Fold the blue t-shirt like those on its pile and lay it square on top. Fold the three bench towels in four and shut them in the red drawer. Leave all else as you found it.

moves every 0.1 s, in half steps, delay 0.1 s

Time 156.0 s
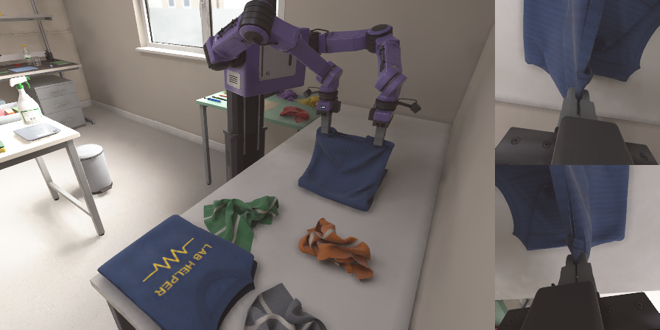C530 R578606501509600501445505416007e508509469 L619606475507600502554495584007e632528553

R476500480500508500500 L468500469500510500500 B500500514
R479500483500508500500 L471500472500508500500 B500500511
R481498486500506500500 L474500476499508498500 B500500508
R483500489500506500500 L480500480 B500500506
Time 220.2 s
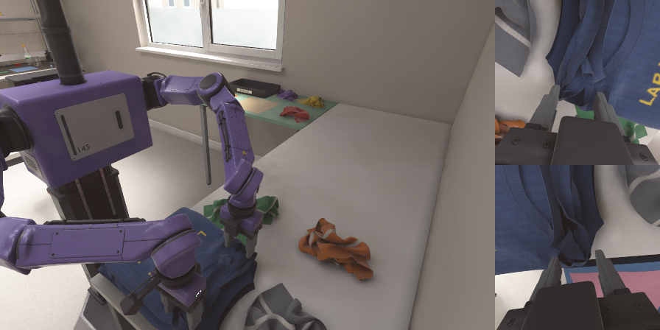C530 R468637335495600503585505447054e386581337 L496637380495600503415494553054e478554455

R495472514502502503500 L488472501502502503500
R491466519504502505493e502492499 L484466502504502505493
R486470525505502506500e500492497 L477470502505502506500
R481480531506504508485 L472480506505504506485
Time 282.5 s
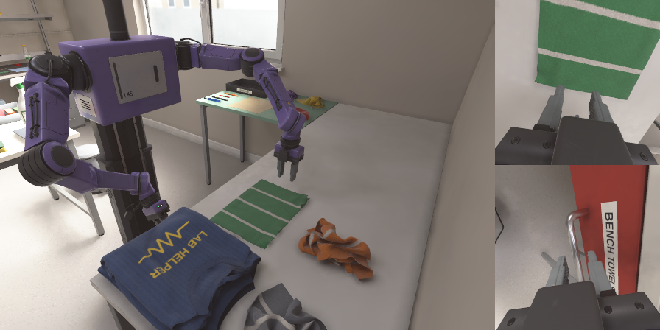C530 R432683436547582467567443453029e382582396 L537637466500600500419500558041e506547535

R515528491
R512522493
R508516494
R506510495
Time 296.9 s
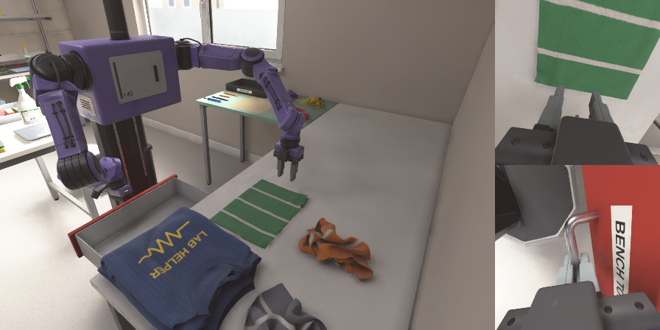C530 R380689474524596483578471445012e387596412 L537636466500600500419500558041e506547535

R493490498
R492482503
R491470505
R489456509
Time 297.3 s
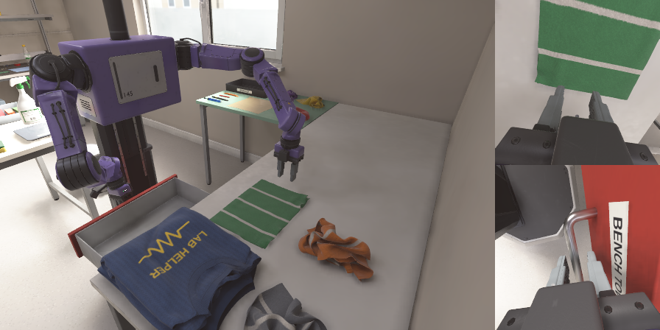C530 R379687474524596483578471445031e386596411 L537637466500600500419500558041e506547535

R487446510e481498485
R486444511
R488452507
R491464507
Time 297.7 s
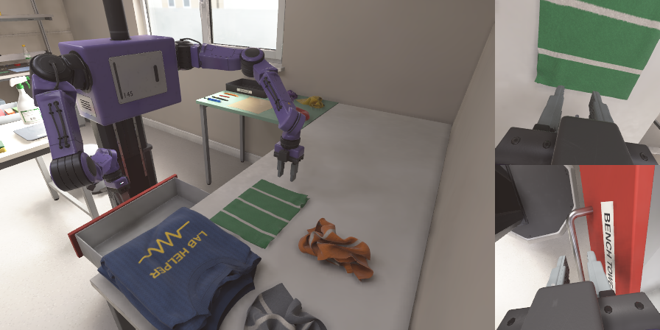C530 R376678475524596484578471445031e383595408 L537637466500600500419500558041e506547535

R495480504
hold
hold
R500500500
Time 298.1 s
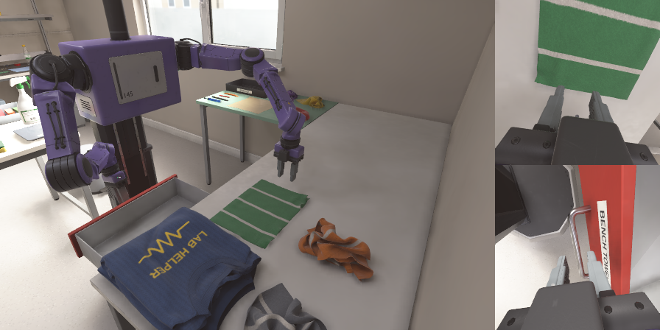C530 R376674476524596483578471445031e382595408 L537637466500600500419500558041e506547536

hold
R500498500
R498490501501500502500
R498478501504500505503
R498462501506500511500
R500452503508500514500
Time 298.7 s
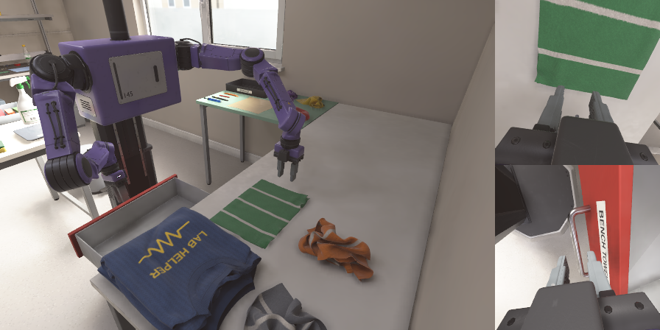C530 R375672476522596485579473444034e383593406 L537637466500600500419500558041e506547536

R500446503511500517500
R500448503514500517500
R507460499514504517500
R518476491511506514503
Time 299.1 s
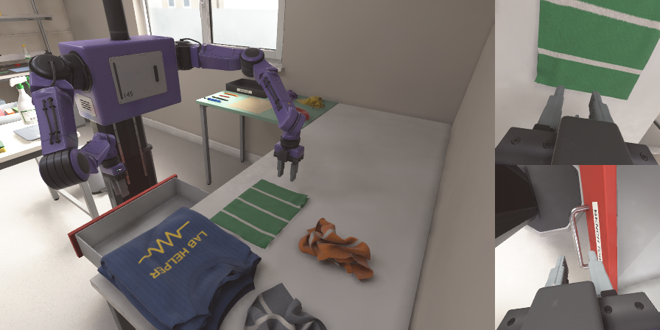C530 R375662477512599491581485443034e385586401 L537637466500600500419500558041e506547536

R541488478509508511500e507446467
R565494462506510508500e506434462
R589496448505510506500e505422458
R605496439505512506500e508418461
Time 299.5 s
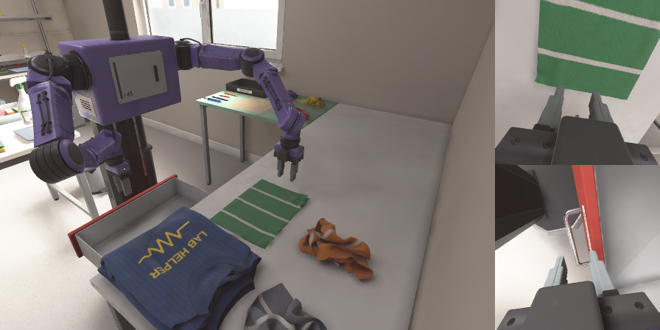C530 R383660472505600496578494438037e387575394 L537636466500600500419500558041e506547535

R613496437505512506500e506420465
R613494440505512506504e506430475
R606488448505516504500e504442482 L500498500499506498500
R598482457503522500500e507456489 L499498498499510498500
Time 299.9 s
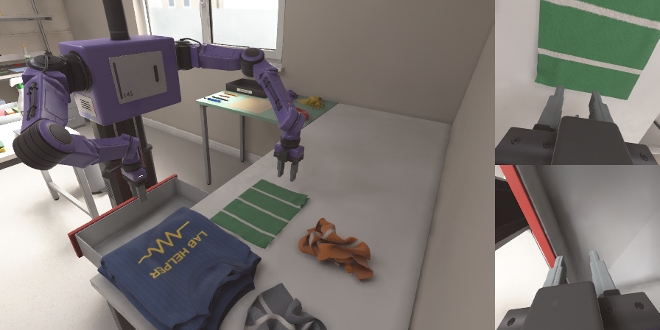C530 R403659461501600499574499433041e388562390 L537637466500600500419500558041e506547536

R594466468502528499500e514458495 L498494497498518497500
R594450475499532498500e521460501 L497490492498520497500
R593440483498536497500e525458503 L495488491496524495500
R593438489498536497500e528462506 L496488488498524494500
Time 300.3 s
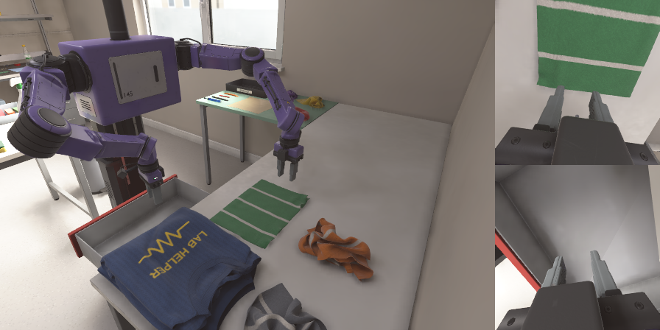C530 R420653456501600500561499421041e391555389 L537635465502600499425502566041e506546536

R589446491498536497500 L495490486498526494500
R586458494499534496500 L493494485498528494500
R583470496499534496500 L494496482498530494500
R578480500499534496503e533496520 L497500480499534493503
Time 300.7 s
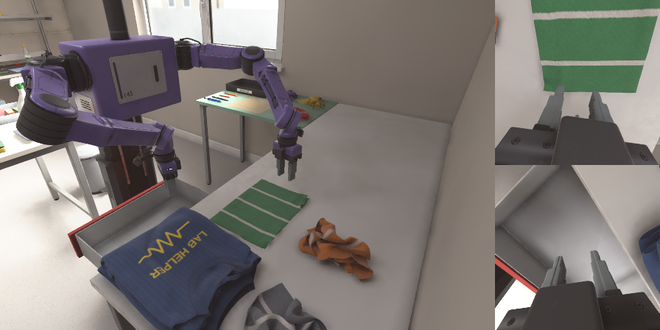C530 R436643454503600498542497409041e397550392 L536634463505600497437506578041e506546536

R576486504499532496500e534500521 L497502477499536493500
R572490505499532496500 L498504474499536493500
R573492506501530494500 L497504470498536491500
R572490508499532493500 L497504467498536491500
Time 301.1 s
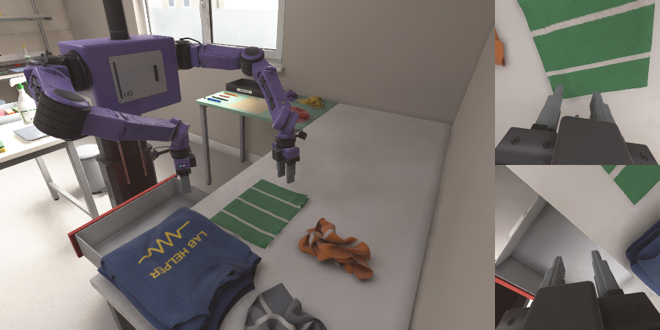C530 R450641455504600497523496403044e404549396 L536634458508600495456508590044e505547534

R569492507499532493500 L497504467498536491500
R566492507498532494500e533504530 L496506465498536491500e495516481
R563496507499530496500 L496506465500536490500
R562498505499530496500 L496508465501536492500
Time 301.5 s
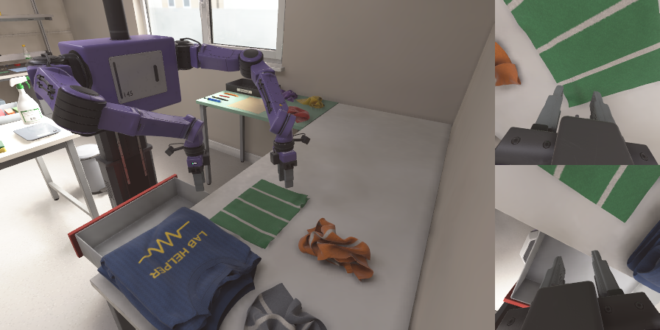C530 R462640456507600495503495400044e410550401 L535635452512599492478511597044e504549530

R561498503501530494500 L497508467501538492500
R558500503501530494500 L495510468501536492500
R555504503502528496500 L494512469501536492500
R554508504502528496500e522516528 L492514471504536492500
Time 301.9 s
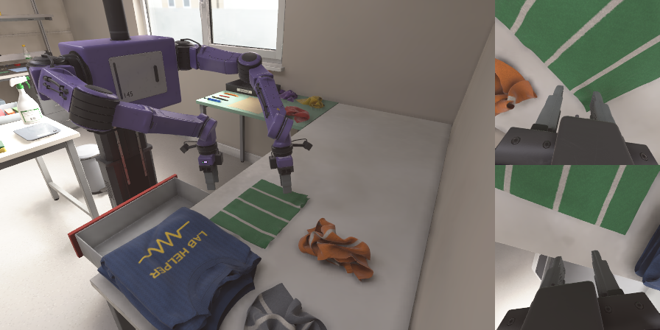C530 R473640457508599494484495401044e415550407 L535637446515598490501510599044e503551525

R554510501502528496500e518522526 L492518471504536492500
R551514501502528496500e522520531 L494520469504536492500
R550516499502528496500e523518533 L493522468503536490500
R548520500502526496500e521518534 L493522468503536490500
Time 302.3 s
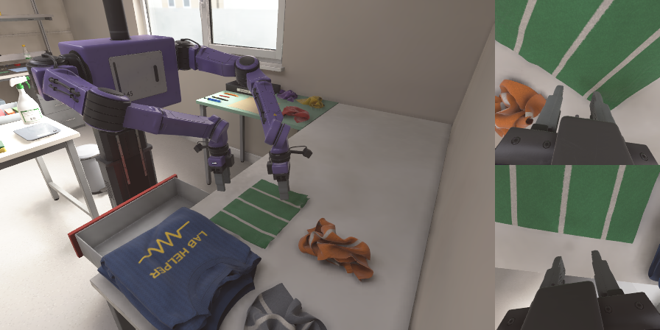C530 R482642457509599493467497406044e419554412 L533640441517598488524507597044e500554520

R547522499501528494500e519522534 L491524469504536492500
R546522500501526494500 L492526471504536492500
R540524499501526494500 L492526471504534492500
R534522499502522496500 L493524475504530492500
